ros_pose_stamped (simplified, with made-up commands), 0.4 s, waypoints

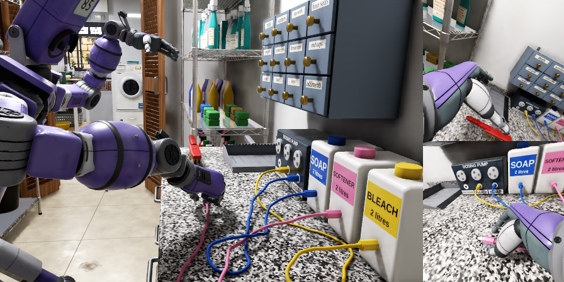R 493 -259 25, 16 63 -76, 97 -25 0, 18, tips 15 24 124, 15 71 125, 6 44 74, -10 40 66. L 499 276 388, 27 -81 -51, -95 -30 -2, 96, tips 15 12 123, 21 -106 124, 4 -106 125, -13 -107 122. Base. Camera 237 -1006 338, 33 92 -21, 94 -33 2
right_pose: {position: {x: 0.4929, y: -0.2588, z: 0.0251}, orientation: {x: -0.743, y: -0.574, z: -0.272, w: 0.212}}
right_gripper: {position: 0.0182}
right_thumb: {thumb_x: 0.0153, thumb_y: 0.0242, thumb_z: 0.1244}
right_index: {index_x: 0.0153, index_y: 0.0710, index_z: 0.1250}
right_middle: {middle_x: 0.0062, middle_y: 0.0437, middle_z: 0.0745}
right_ring: {ring_x: -0.0097, ring_y: 0.0400, ring_z: 0.0657}
left_pose: {position: {x: 0.4992, y: 0.2764, z: 0.3882}, orientation: {x: 0.698, y: -0.519, z: 0.403, w: 0.284}}
left_gripper: {position: 0.0960}
left_thumb: {thumb_x: 0.0150, thumb_y: 0.0120, thumb_z: 0.1231}
left_index: {index_x: 0.0211, index_y: -0.1056, index_z: 0.1242}
left_middle: {middle_x: 0.0039, middle_y: -0.1062, middle_z: 0.1253}
left_ring: {ring_x: -0.0126, ring_y: -0.1069, ring_z: 0.1215}
base: {forward: 0.0000, left: 0.0000, turn_left: 0.000}

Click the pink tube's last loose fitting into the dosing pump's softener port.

right_pose: {position: {x: 0.4950, y: -0.2554, z: 0.0148}, orientation: {x: -0.743, y: -0.574, z: -0.272, w: 0.211}}
right_gripper: {position: 0.0100}
right_thumb: {thumb_x: 0.0154, thumb_y: 0.0305, thumb_z: 0.1245}
right_index: {index_x: 0.0153, index_y: 0.0670, index_z: 0.1250}
right_middle: {middle_x: 0.0062, middle_y: 0.0437, middle_z: 0.0746}
right_ring: {ring_x: -0.0098, ring_y: 0.0399, ring_z: 0.0659}
left_pose: {position: {x: 0.4991, y: 0.2765, z: 0.3882}, orientation: {x: 0.698, y: -0.519, z: 0.403, w: 0.284}}
